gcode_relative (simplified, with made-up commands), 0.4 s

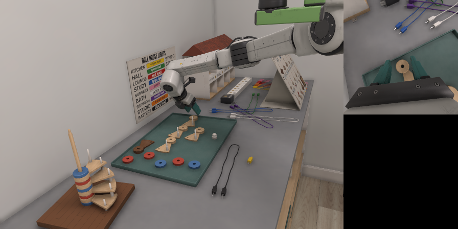R 886 -339 54, -15 -59 -80, -97 24 0, 52. Base. Camera 351 672 509, 51 -77 -38, -85 -51 -10

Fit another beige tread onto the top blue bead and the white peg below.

G91 G1 X0.4 Y-0.1 Z-18.8
